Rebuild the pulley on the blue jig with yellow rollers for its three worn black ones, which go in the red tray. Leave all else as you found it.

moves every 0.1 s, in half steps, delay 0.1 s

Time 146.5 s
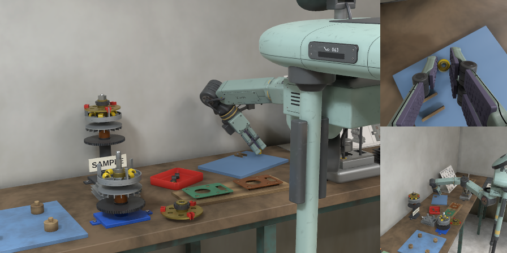C512 R552628768559578520531501405017e579571692

R432498455498466499500
R433500453498466499500
R431500452500464500500
R431500452500464500500
R433500453499464502500
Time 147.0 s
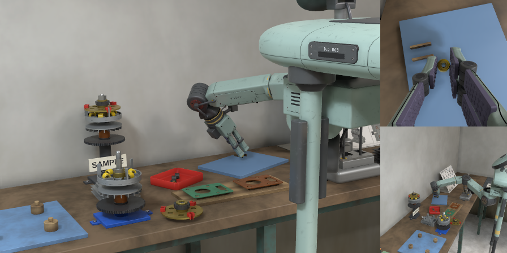C512 R534628756551577538560501420017e582566691

R433502453497464501500
R432500451498464499500
R430500452500464500500
R436502457500466500500
R445504461499470502500
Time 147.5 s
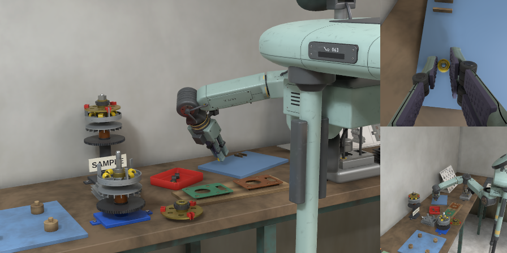C512 R518628743536577552582500442017e581563690

R463512475499480502500
R483518488497492501500
R497514501485498509500
R503504508470500518500
R510496513455500528500
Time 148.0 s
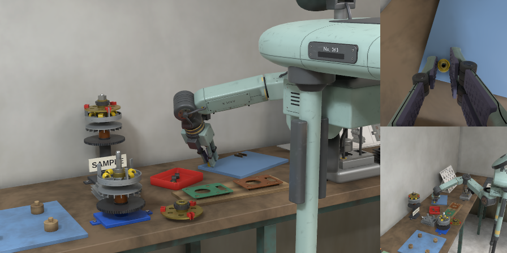C512 R513631741527584547586500450017e583565690

R511496516443500534500
R512498518440500537500
R511500520438500536500
R512504518440500537500
R510508517440500537500
